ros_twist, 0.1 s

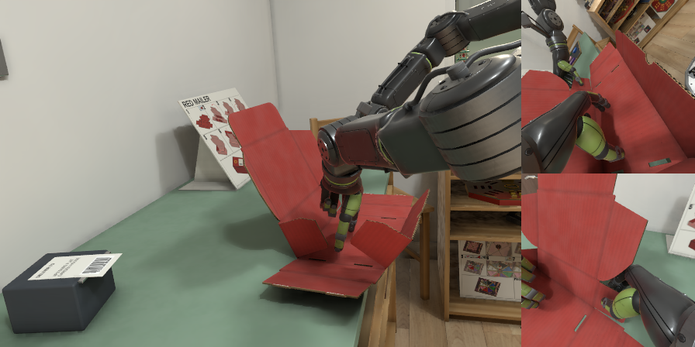R 531 -145 821, -8 57 -82, 99 13 -1, 0, tips 15 42 123, 21 57 125, 4 51 125, -10 43 56, -22 42 51. L 469 44 805, 20 2 -98, -2 100 2, 80, tips 15 1 124, 24 -94 125, 6 -95 125, -10 -40 66, -21 -39 59. Base. Camera 327 802 1132, 35 -90 -25, -94 -34 -10

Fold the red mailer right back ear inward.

right_twist: {linear: {x: -0.004, y: 0.001, z: 0.004}, angular: {x: 0.00, y: 0.00, z: 0.00}}
right_gripper: {position: 0.000}
right_thumb: {thumb_x: 0.000, thumb_y: 0.000, thumb_z: 0.000}
right_index: {index_x: 0.000, index_y: 0.000, index_z: 0.000}
right_middle: {middle_x: 0.000, middle_y: 0.000, middle_z: 0.000}
right_ring: {ring_x: 0.000, ring_y: 0.000, ring_z: 0.000}
right_little: {little_x: 0.000, little_y: 0.000, little_z: 0.000}
left_twist: {linear: {x: -0.005, y: -0.003, z: -0.058}, angular: {x: 0.00, y: 0.00, z: 0.00}}
left_gripper: {position: 0.080}
left_thumb: {thumb_x: 0.000, thumb_y: 0.000, thumb_z: 0.000}
left_index: {index_x: 0.000, index_y: 0.000, index_z: 0.000}
left_middle: {middle_x: 0.000, middle_y: 0.000, middle_z: 0.000}
left_ring: {ring_x: 0.000, ring_y: 0.000, ring_z: 0.000}
left_little: {little_x: 0.000, little_y: 0.000, little_z: 0.000}
cmd_vel: {linear: {x: 0.000, y: 0.000}, angular: {z: 0.00}}
